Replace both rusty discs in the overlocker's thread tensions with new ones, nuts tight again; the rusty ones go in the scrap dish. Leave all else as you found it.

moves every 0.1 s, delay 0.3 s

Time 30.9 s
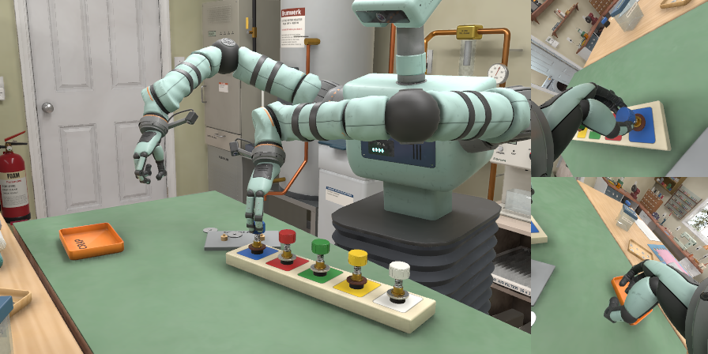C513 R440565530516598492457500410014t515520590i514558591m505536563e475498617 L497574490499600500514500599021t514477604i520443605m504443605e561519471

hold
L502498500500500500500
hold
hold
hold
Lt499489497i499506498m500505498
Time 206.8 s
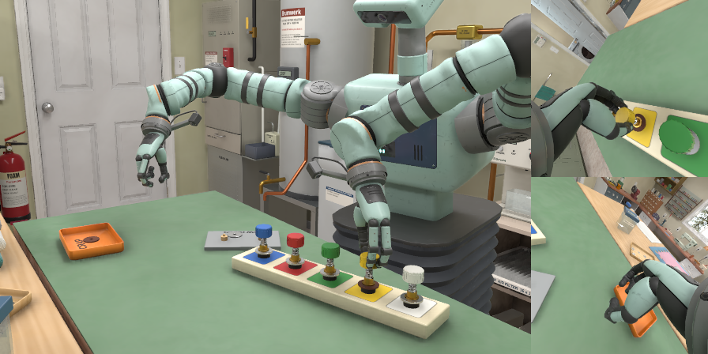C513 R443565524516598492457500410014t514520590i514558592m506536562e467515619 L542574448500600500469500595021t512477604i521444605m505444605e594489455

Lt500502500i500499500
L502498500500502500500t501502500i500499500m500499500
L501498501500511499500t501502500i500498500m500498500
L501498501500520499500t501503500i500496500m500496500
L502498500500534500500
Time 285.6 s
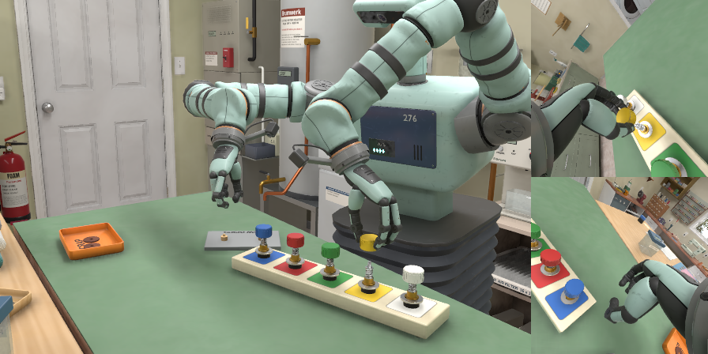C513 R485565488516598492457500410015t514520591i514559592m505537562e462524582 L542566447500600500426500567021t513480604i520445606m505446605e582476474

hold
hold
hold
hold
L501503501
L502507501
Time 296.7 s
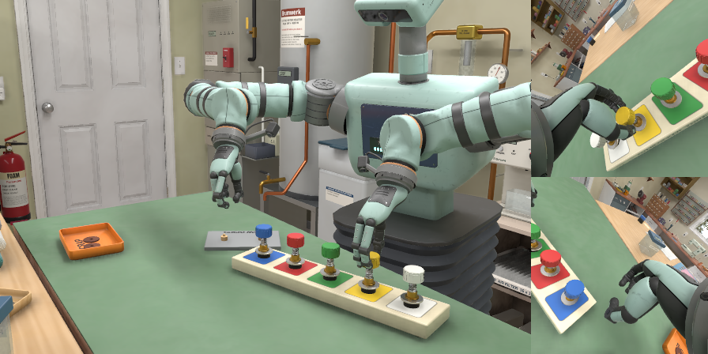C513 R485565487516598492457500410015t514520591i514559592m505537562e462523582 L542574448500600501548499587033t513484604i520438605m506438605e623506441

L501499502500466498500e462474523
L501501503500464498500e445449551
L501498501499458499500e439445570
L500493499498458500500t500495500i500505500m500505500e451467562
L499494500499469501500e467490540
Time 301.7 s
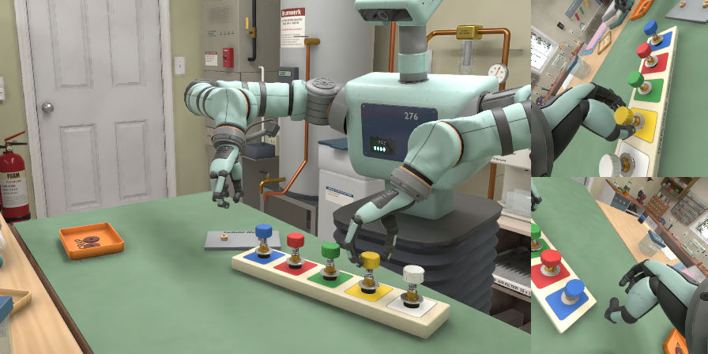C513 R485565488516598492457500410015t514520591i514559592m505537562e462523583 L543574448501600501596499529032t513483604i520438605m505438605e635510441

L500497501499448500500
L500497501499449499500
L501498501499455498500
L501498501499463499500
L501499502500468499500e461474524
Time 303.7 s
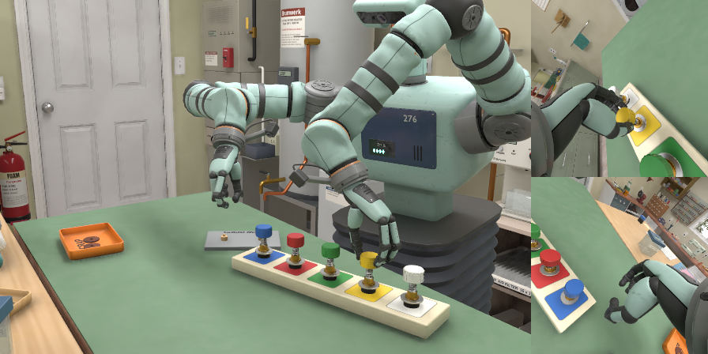C513 R485565488516598492457500410015t514520591i514559592m505537562e462523582 L542574448500600500427500568022t513478604i520443605m505444605e577479476

L502499501500551500500t501485496i498508498e536499470
L502500501501553500500t502483495i498509498m499507498e552517448
L501500501502553501500t501482494i498511497m499509497e564534439
L501499500501552502500e564537451
L502499500500552501500t502483495
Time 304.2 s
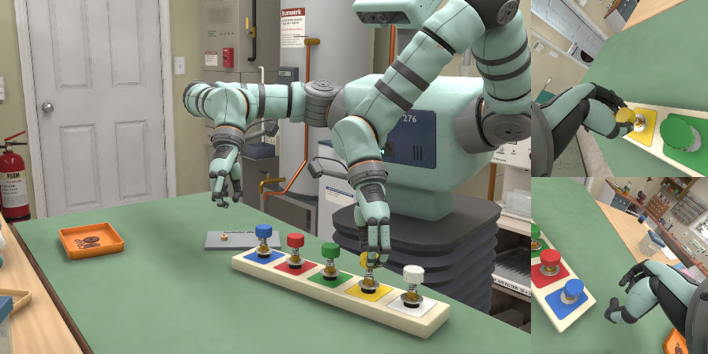C513 R485565488517598492457500410015t514520591i514559592m505537562e462523582 L542574448502600500490500600021t513478604i520443605m505444605e588476469

L501499501500552500500m500508497
L501499501501551500500e542516489
L502500501501549500500
L502500501501544500500
L502499501501537501500e508505498
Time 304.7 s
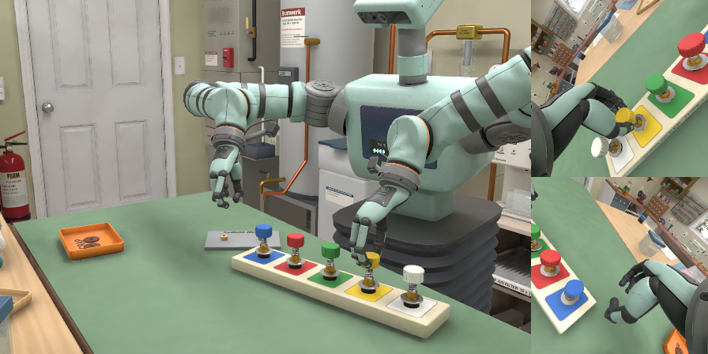C513 R485565487516598492457500410015t514520591i514559592m505537562e462523583 L542574448501600500578499563021t513478604i520444605m505444605e620490447

L501499500501534501500e510522491
L501500500500538500500e510541485
L502500500501546500500
L502499500501552500500
L501499501501553500500
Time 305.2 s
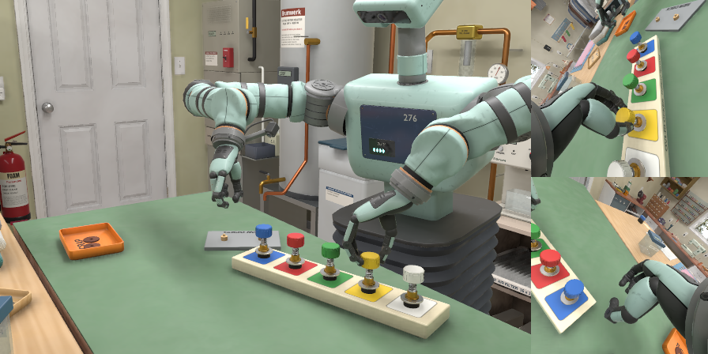C513 R485565488516598492457500410015t514520591i514559592m505537562e462523583 L542574448501600500600499491021t513478604i520444605m505444605e630496445

L501499502501553500500e465533493
L501499502500553500500t501484495e460533496
L501499501500544500500t501492498i499505499m500504499
L501499501500530500500t501500500i500499500m500499500e473516502
L501499501499516500500t501501500
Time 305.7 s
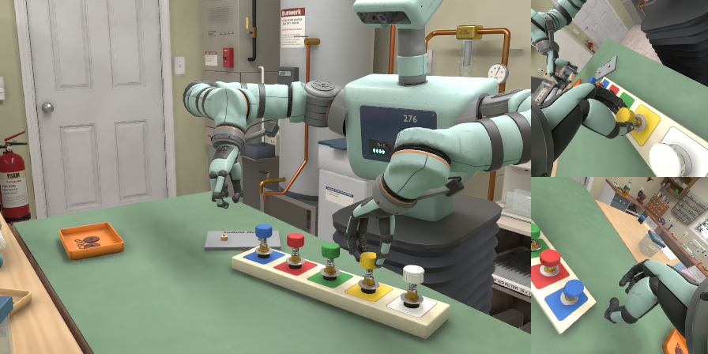C513 R485565487516598492457500410015t514520591i514559592m505537562e462523582 L542574448500600500548500413021t513477604i520443605m505444605e623516439

L502499501499504500500t500501500i500498500m500498500
L502499501500494500500t500501500i500498500m500498500
L501499501500486500500t500502500i500496500m500496500
L501499501500474499500t500504500m500495500
L501499501500459499500m500497500
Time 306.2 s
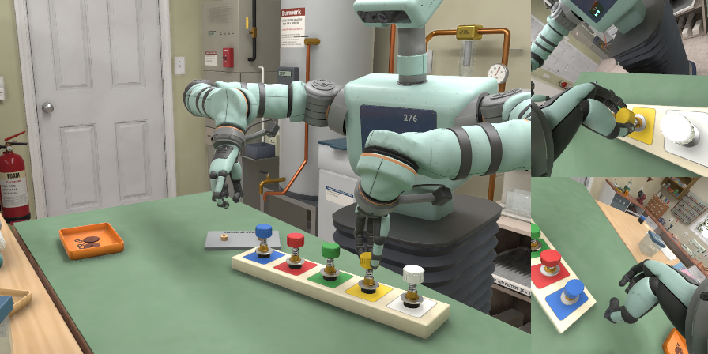C513 R485565488516598492457500410015t514520591i514559592m505537562e462523583 L542574448500600500513500401025t513480604i520442605m504442605e613523439

L502499500499450500500t500502500m500499500
L502498500499448501500
L501498501500448501500m501500500
L500498501500448500500
L500499501500450500500
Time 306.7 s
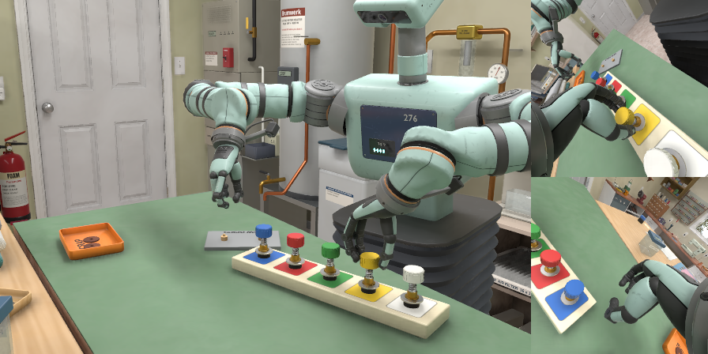C513 R485565487516598492457500410015t514520591i514559592m505537562e462523583 L542574448501600499573499432033t513484604i520438606m504438605e627521439

L500498502500452500500
L500498502500451500500
L500498501499449501500
L500498500499448501500e471493498
L499498500499448500500
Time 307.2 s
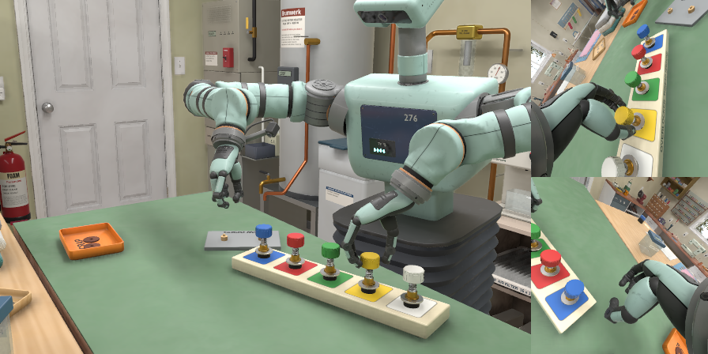C513 R485565487516598492457500410015t514520591i514559592m505537562e462523582 L543574448502600501598498519033t512484604i520438606m505438605e636511441

L499498500499447500500
Re500502499 L500498500499447499500e447481510
L501497501499452499500
L501497501498460499500
L501498501499466499500
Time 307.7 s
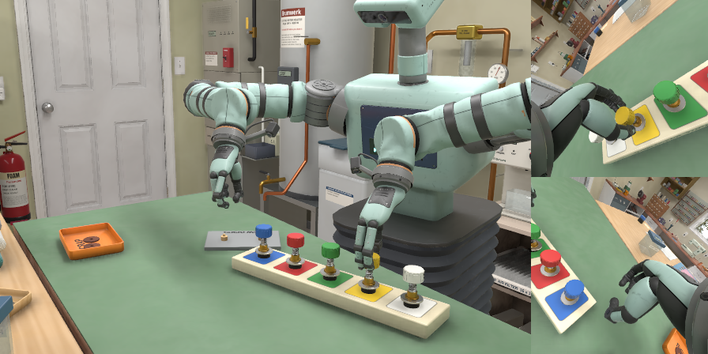C513 R485565487516598492457500410015t514520591i514559592m505537562e462523582 L542575448500600502547499588033t512484604i520438606m505438605e620506441

L501500503501467498500e455462535
L502501502501461498500e440442563
L501495499499456499500t500498500i500503500m500502500e442454570
L498493499498463500500t500495500i500506500m500505500e457480552
L498496500499475501500t500495500m500505500e473496530
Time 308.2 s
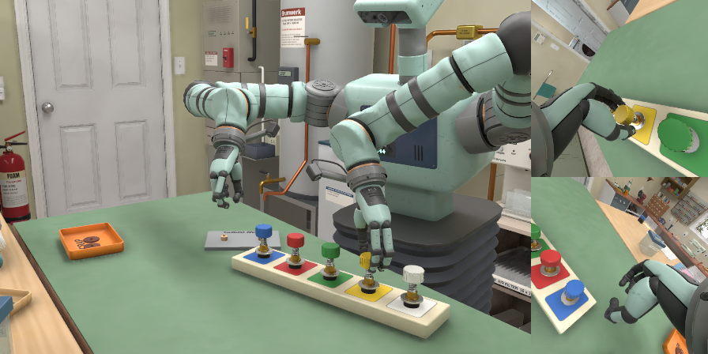C513 R485565487516598492457500410015t514520591i514559592m505537562e462524582 L543575449501600502467498594033t512484604i520438606m505438605e596492452

L501499499500487500500t500495500i500506500m500505500e486501514
L502499500500496500500t500496500i500501500m500500499
Lt500497499i500502499m500501499
L501499501t501489497i499505498m500504498
L501499501500501500500t502483495i499509498m500508498
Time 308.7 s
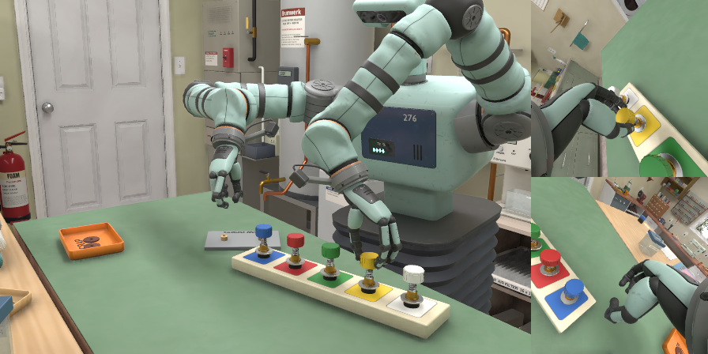C513 R485565488516598492457500410015t514520591i514559592m505537562e462524582 L542574448500600500426500567025t513480605i520442606m505442606e577479476

L501499500500507500500t502481494i498510497m500509497
L502498500500515500500i498511497
L502498500500530500500
L502499500501544500500t501485496i499509498m499507498
L502499501501551500500t501483495m499508498e538500467
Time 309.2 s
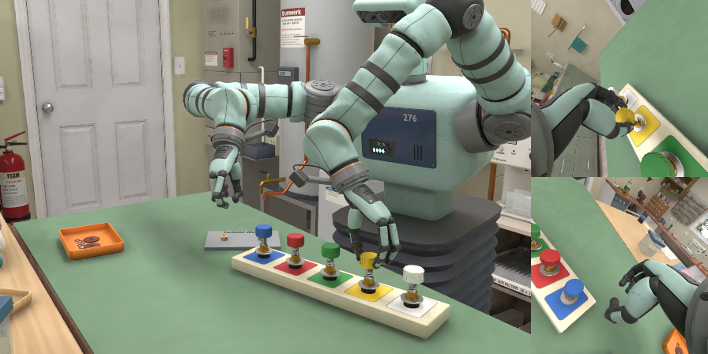C513 R485565488516598492457500410015t514520591i514559592m505537562e462524582 L542574448500600500431500572022t513478604i520444605m506443605e577478476

L502499501501553500500t500482494i499510497e554518446
L502500500501553501500t500483495m500509497e564535439
L501499500501552501500e563536452
L502499500500552501500
L501499501500552501500
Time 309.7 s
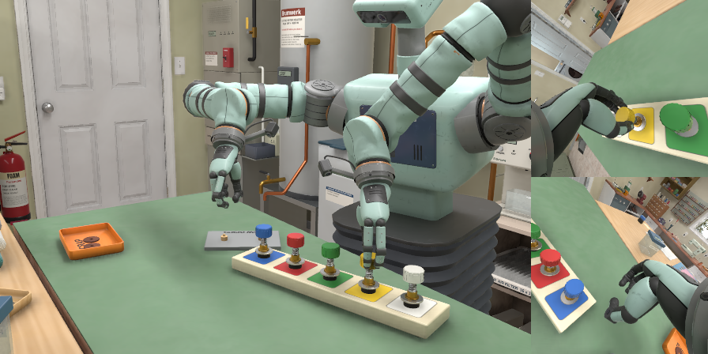C513 R485565488516598492457500410015t514520591i514559592m505537562e462524582 L542574448501600500511499599021t514477604i521443605m505443605e595478462

L501499501501550501500
L502499501502548500500e529507496
L502499501501544500500
L501499501500538501500e507505498
L501499500500534501500e509523491
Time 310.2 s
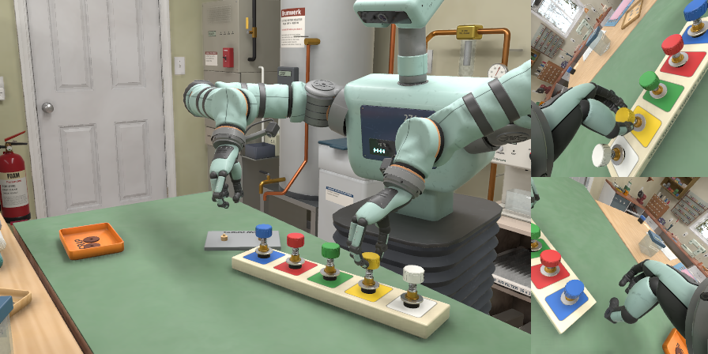C513 R485565487516598492457500410015t514520591i514559592m505537562e462524582 L542574448501600500588499547021t513477604i521444605m505443605e624492446

L501500500500538500500e511541485
L501499500501546500500
L501499500501552500500
L501499501501554501500
L501499502501554500500e466535493
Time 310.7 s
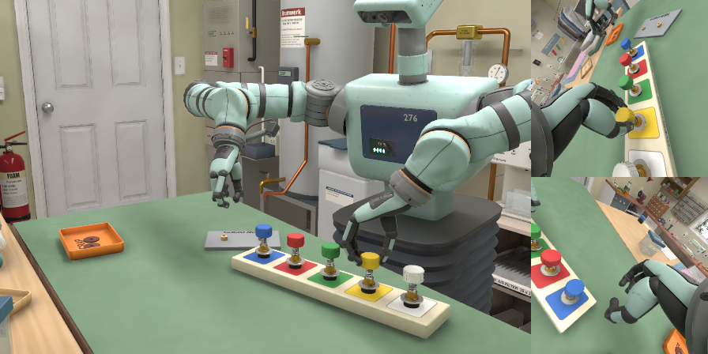C513 R485565488516598492457500410015t514520591i514559592m505537562e462524582 L542574448501600499597499475021t513477604i521444605m505443605e632501443

L501499502500553500500t499484495m500508497e461535496
L501499501500544500500t500492498i499504499m500504499e464526500
L501499501499530500500t501500500i500499500m500499500
L501499501499516500500t501501500i500499500
Lt500501500i500498500m500498500
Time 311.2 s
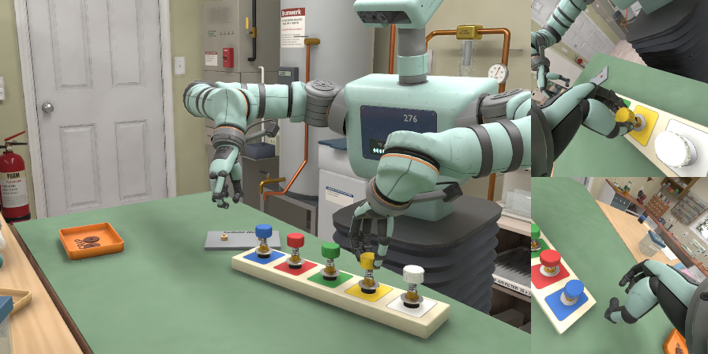C513 R485565487516598492457500410015t514520591i514559592m505537562e462524582 L542574448500600501532501405021t513477604i521444605m505443605e620520439

L501499501499495499500t500502500i500498500m500498500
L501499501499486499500t500503500i500496500m500497500
L501499501500473500500t500504500
L501498501500459500500m500498500
L502498501500451500500t499502500
